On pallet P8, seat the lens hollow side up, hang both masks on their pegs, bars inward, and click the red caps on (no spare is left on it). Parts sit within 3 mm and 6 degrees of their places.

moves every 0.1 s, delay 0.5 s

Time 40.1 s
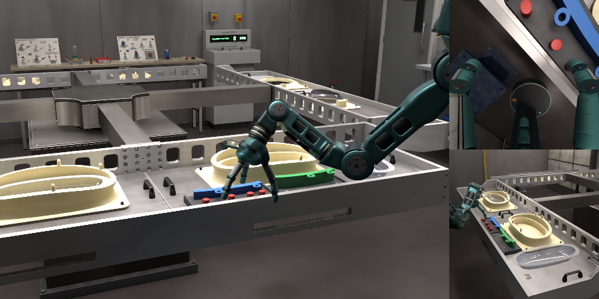C517 R517635589488599502579508561148t500416653i573542653m427542653e593610581

hold
R500498500
R500492500e500492500
R500484500e500484500
R500477500e500478500
R500473500e498477501
R500474500e498477501
R500476500e499478500
R501479500e500479500
R500481500e501479500
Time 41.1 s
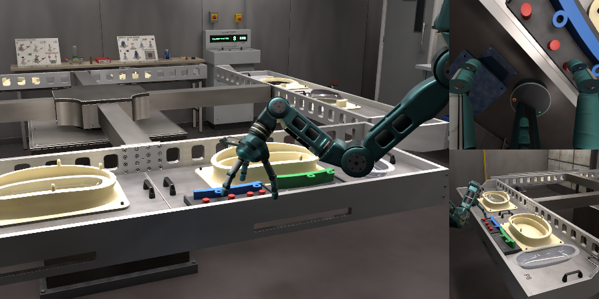C517 R517631589488599502579508561148t500416653i573542653m427542653e593604581

R500480500e501478500
R500478500e500477500
R500477500e500478500
R500478500e500478500
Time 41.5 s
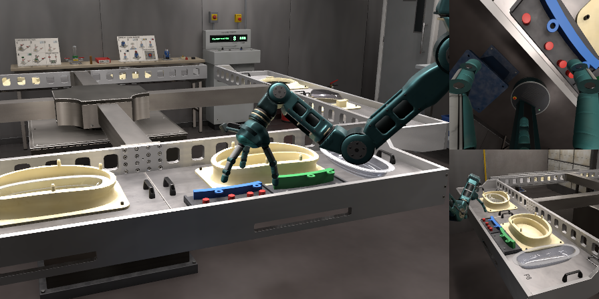C517 R517620589488599502579508561148t500416653i573542653m427542653e592595581

R500482500e502479500
R500488500e503484499
hold
hold
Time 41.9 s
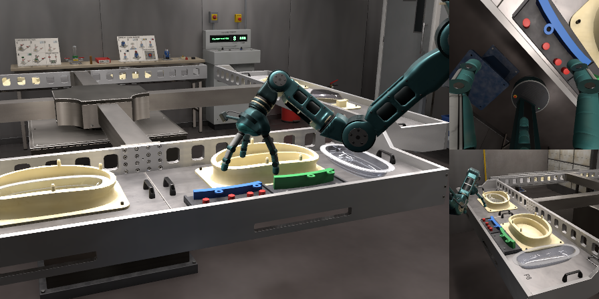C517 R517611589488599502579508561148t500416653i573542653m427542653e592586581

hold
hold
hold
B500500497
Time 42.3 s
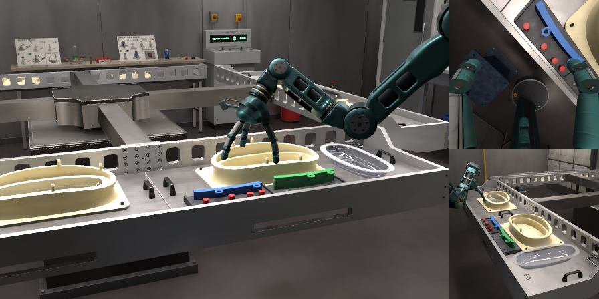C517 R517605589488599502579508561148t500416653i573542653m427542653e593580581

B500500484
B500500466
R501500502 B500500449
B500500443
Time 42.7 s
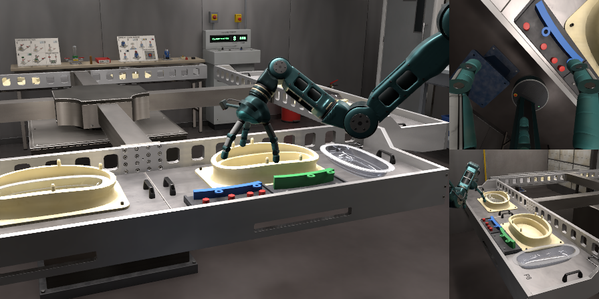C517 R517605589488599502579508561148t500416653i573542653m427542653e593580581

B500500447
B500500462
B501500482
B509500493
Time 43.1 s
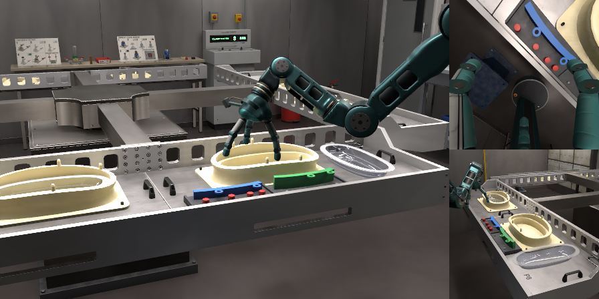C517 R520605600488599503583508554148t500416653i573542653m427542653e596580586

R498500498 B523500492
B539500485
B550499478
R498503509 B557499475
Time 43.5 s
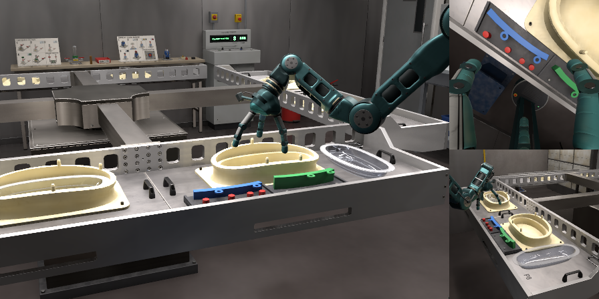C517 R528605616488599504589509544148t500416653i573542653m427542653e601580593

B557499475
R501499500 B551499479
B540499482
R502497494 B524500490
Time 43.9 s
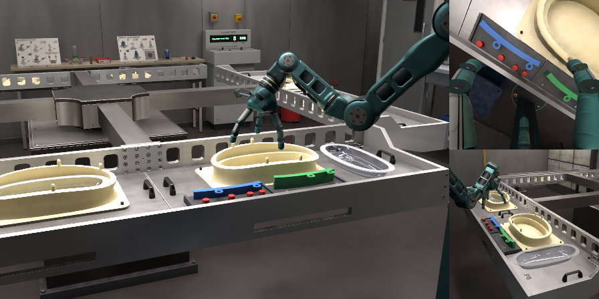C517 R524605631489599505591508541148t500416653i573542653m427542653e596580607

hold
hold
hold
hold
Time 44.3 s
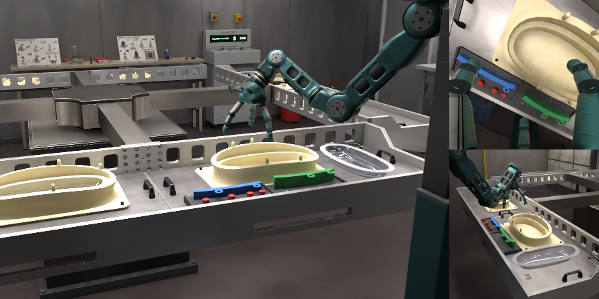C517 R520606661489599505593509535148t500416653i573542653m427542653e591580629

hold
hold
hold
hold
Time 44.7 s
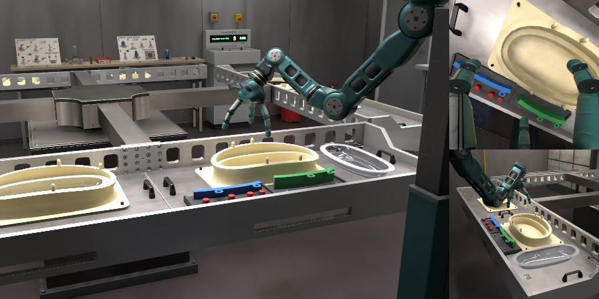C517 R521605662489599505593508535148t500416653i573542653m427542653e591580632

hold
hold
R509502507504498503500t500502500i498499500m502499500
R520506516509496506500t500508500i493496500m507496500
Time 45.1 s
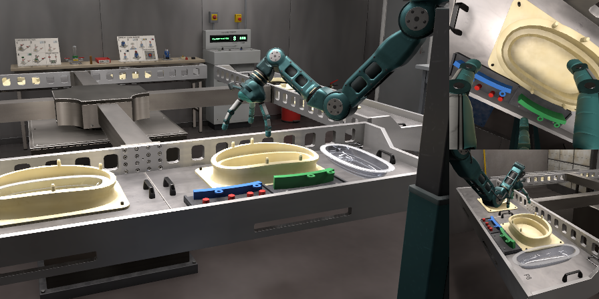C517 R520605663489599505593508535148t500416653i573542653m427542653e591580632

R535510525515494508500t500512500i490494500m510494500
R545512530520491510500t500511500i490494500m510494500
R553512532523490509500t500508500i491495500m509495500
R557512532524490507500t500505500i491495500m509495500
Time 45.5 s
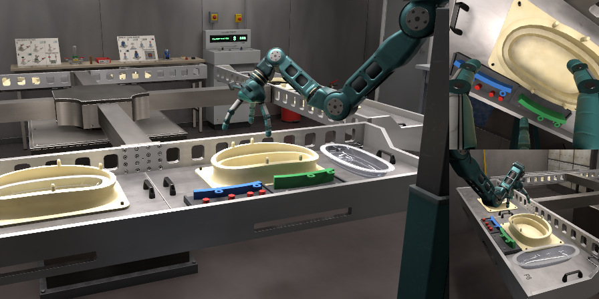C517 R521605663488599507593509536148t500416653i572542653m428542653e592581631

R558512530523491504500t500505500i491495500m509495500
R559513529522491501500t500506500i491495500m509495500
R560513528522492499500t500507500i491495500m509495500
R561513527521492498500t500508500i490494500m510494500
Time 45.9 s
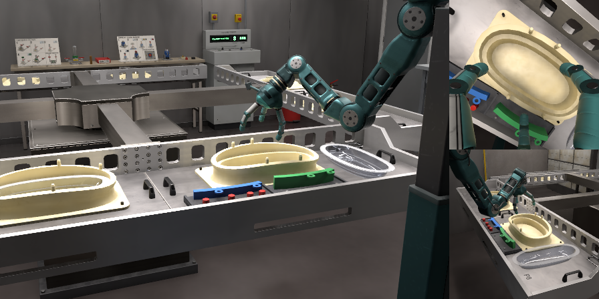C517 R538609675473592530587509549124t500429653i561535653m439535653e609591626

R561512526520492496500t500508500i490494500m510494500
R561512525520492495500t500508500i496498500m504498500
R561513524518493493500t500508500i496498500m504498500
R562515522517493492500t500508500
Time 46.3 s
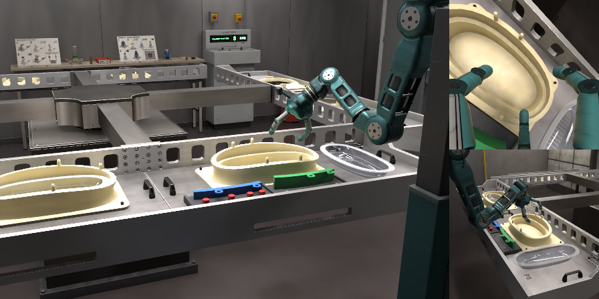C517 R562614688465577553580495560103t500436653i550529653m450529653e626597616

R563515520515492491500t500499500
R564516517513492491500t500506499i488493498m512493498
R565515514511491491500t500502500i499500500m501500500
R565516510508490491500t500507499i494496499m506496499
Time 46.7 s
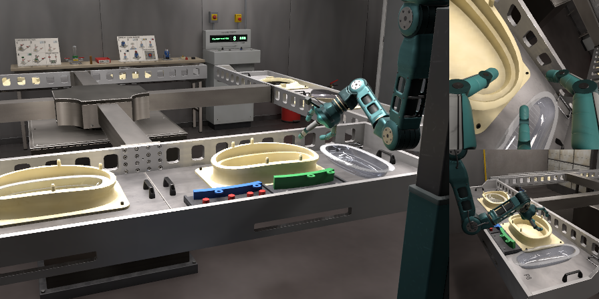C517 R587618698462563568572473565084t500446653i542524653m458524653e633599609

R563517506505489492500t500502500i505503500m495503500
R557518502503490493500i504502500m496502500
R541520500501493494500
R523520500500496496500
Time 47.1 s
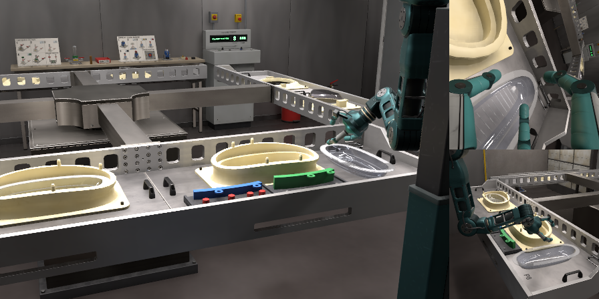C517 R614624704460553574559453566069t500452652i535520652m465520652e636599609

R509513500
R503505500
hold
hold
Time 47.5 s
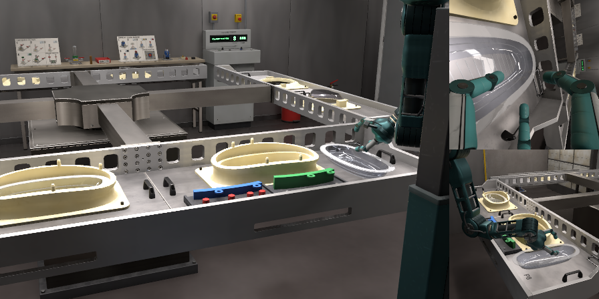C517 R636632705454553572545445570075t500454652i539523652m461523652e642597616

Rt500511500i490494500
Rt500516501i490494501
Rt500516501i490494501
Rt500516500i490494501
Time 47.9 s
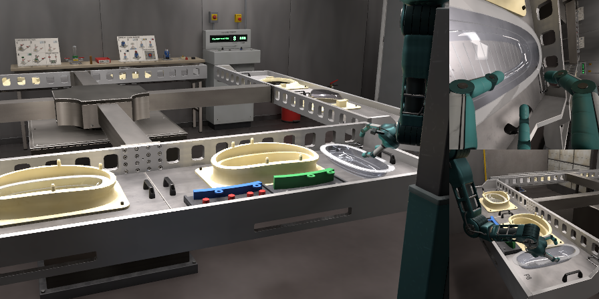C517 R638635705454554571543444571076t500454652i540523652m460523652e643597617

Ri489494500
Ri490494499
hold
hold
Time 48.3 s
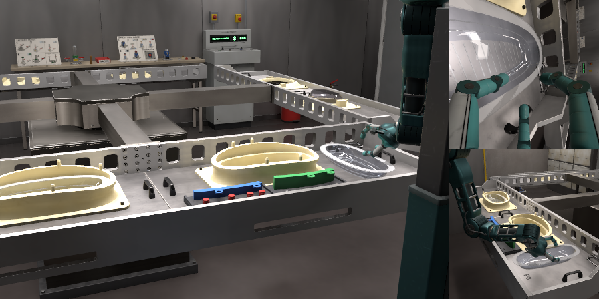C517 R638635705454554571543444571060t500468653i531518653m460523652e643597617

hold
R499505500496499500500
R499511499492499501500
R499519500490499501500
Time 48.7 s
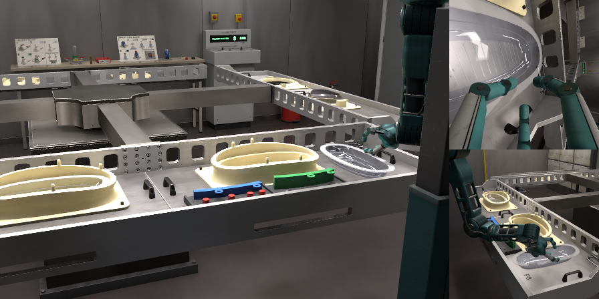C517 R638635705454554571543444571044t500478653i520512653m460523652e643597617

R500524501490500501500
R501523501493500501500
R501517500496500501500
R500509499498500500500
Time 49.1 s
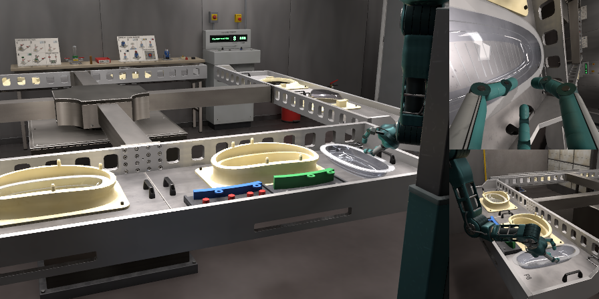C517 R638637705453557567543448574043t500478653i519511653m460523652e644596619

hold
R500501500
hold
hold
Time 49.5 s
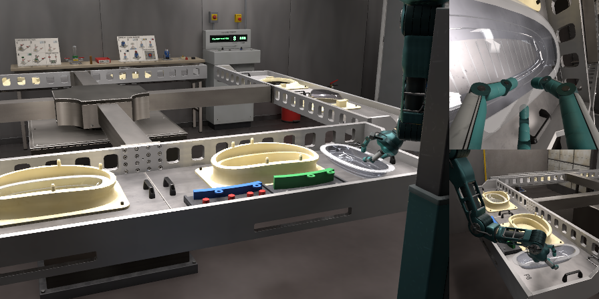C517 R638646705452563561544457579043t500478653i519511653m460523652e646595624

Rt500510500i491495500m510494500
Rt500513500i492495501m507496503
Ri492495501m507496503
Ri493496499m508496502
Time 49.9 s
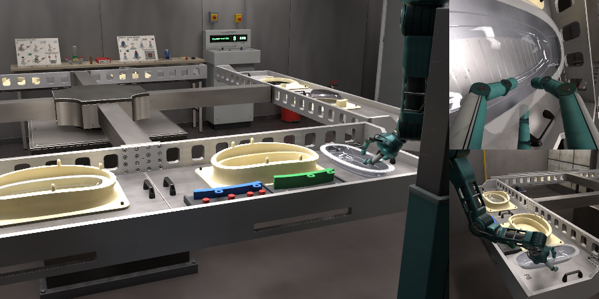C517 R638647705452563561544457579043t500478653i519511653m460523652e646595624

Rt500503499i495497499m508496502
Rt500504499m509495502
Rt500504498m510494500
Rt500504498i497499499m512493498
Rt500501499i498499499m513492497
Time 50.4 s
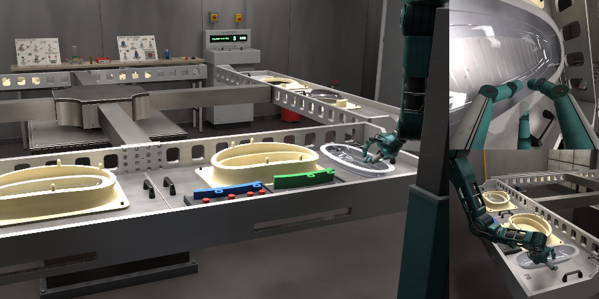C517 R638647705452564561544457579024t500490653i512507654m467519655e646595624

Rt500499500i499499499m513493496
hold
Ri499500500m512493496
R499497500t500499500i497498500m504498498
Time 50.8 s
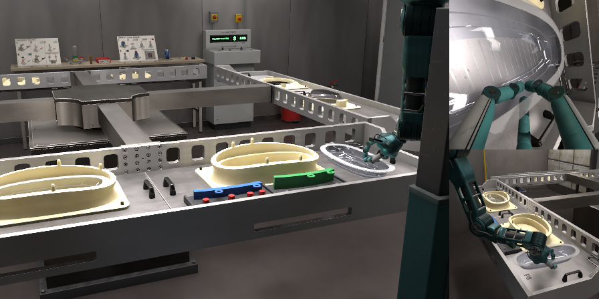C517 R638647705452564561544457579012t500493652i508505653m478513656e646595624

R498488501500501500500t500505498i493496496m510494494
R494477503501503500500t500516491i480488485m524486484
R481467509503509502500t500525483i469482472m535480471
R466462514505516504500t500526481i467481468m539478466
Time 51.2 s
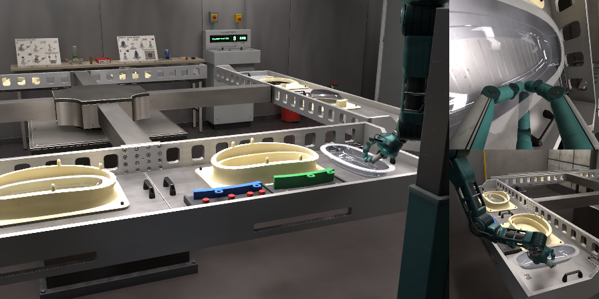C517 R638647705452564561544457579006t500492652i508505653m487508654e646595624

R452463514505521506500i468481469
R445466511503522506500m537478468
R443469504500521506500
R446471498497519506500
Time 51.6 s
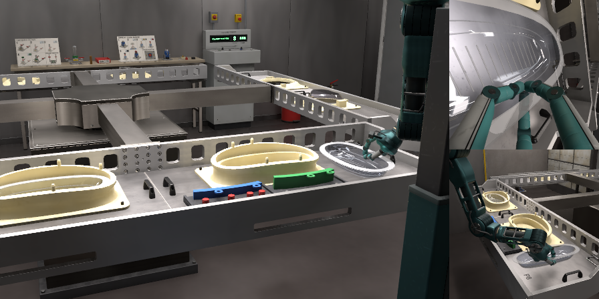C517 R637641706455563563546457577003t500494651i507504652m487508654e644596622

R449474492495517506500
R450475489494516505500
R450479486493515503500
R449481484493515502500
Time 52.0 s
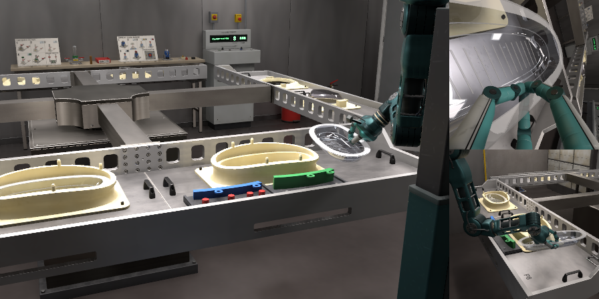C517 R618627712471558576568457559001t500495650i506503652m488507654e636598613

R448485482492516501500
R446487479492517500500
R444490475492519499500
R444492470492521498500
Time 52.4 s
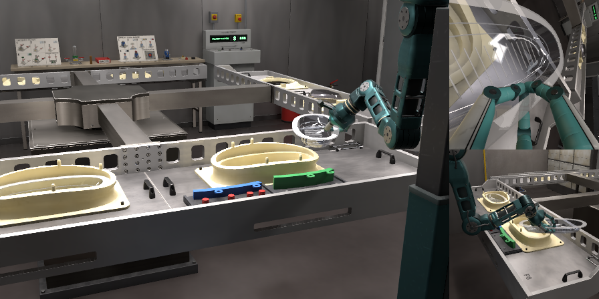C517 R597616709487562577583465543001t500495650i506503652m488507654e631598612

R443495465492522495500
R444498461492524492500
R450505457493526490500
R457511455495527488500
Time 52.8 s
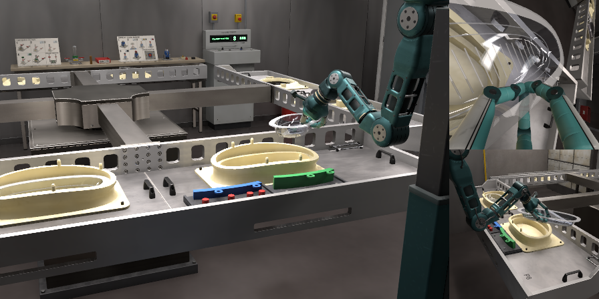C517 R576611701505571571591468526001t500495650i506503652m488507654e620596618

R469517457497525487500
R480520464498521488500
R491520473499515492500
R496516484500509495500
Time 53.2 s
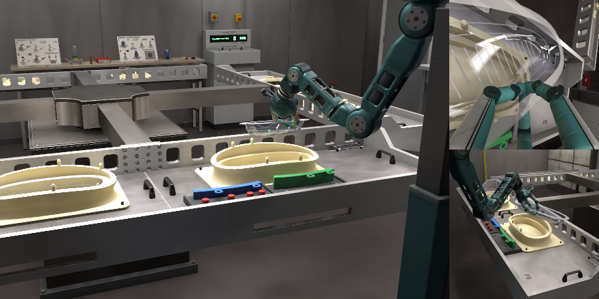C517 R554610687533576556592461499001t500495650i506503652m488507654e597587622

R499509492500504498500
hold
R501500500
hold
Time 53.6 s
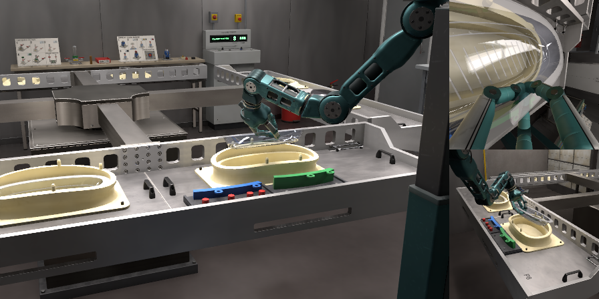C517 R542617670562569537578444472001t500495650i506503652m488507654e581577620

hold
hold
R501505501504502501500
R502512502507503502500
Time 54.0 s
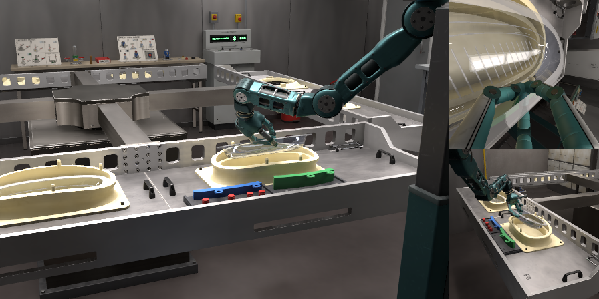C517 R542620667566567533575442468001t500495650i506503652m488507654e579575620

R502517502506503502500
R502517502503502501500
R500515503499501500500
R499513504496500498500
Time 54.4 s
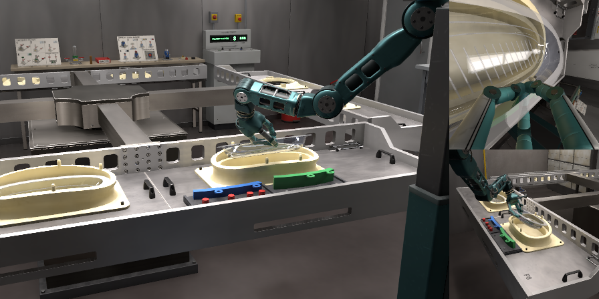C517 R542620667566567533575442468001t500495650i506503652m488507654e579576620

R498511505495500498500
R498509504
hold
R500501500
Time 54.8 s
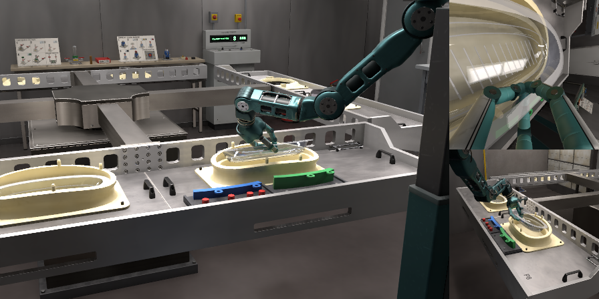C517 R543627668567566535574445461001t500495650i506503652m488507654e579576620

hold
hold
R500500500500500500500t500506495i483490487m521488485
Rt500487502i508505500m492504499
